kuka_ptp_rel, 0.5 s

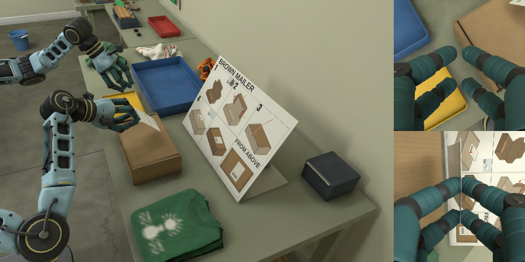R joints 59 27 -57 118 21 -85 61, 565 -28 1039, 83 21 -52, 53 0 85, 0, tips 19 -4 131, 19 7 131, -19 6 130, -19 -5 130. L joints 60 34 -35 100 59 -94 100, 589 156 1041, 49 -29 -82, -53 -85 -1, 4, tips 19 10 131, 19 -10 131, -19 -10 131, -19 10 131. Torso joints 654. Base. Camera 440 -747 1579, 33 69 -64, 91 -41 2

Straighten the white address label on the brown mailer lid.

R: PTP_REL {A1 -2.94, A2 2.04, A3 1.13, A4 -4.18, A5 4.34, A6 3.44, A7 -2.63}
R: GRIP(0.3)
R: SET_ring({ring_x 0.0, ring_y -1.0, ring_z 1.0})
L: PTP_REL {A1 4.79, A2 -6.94, A3 -2.17, A4 -13.15, A5 5.45, A6 2.48, A7 -18.44}
L: GRIP(4.2)
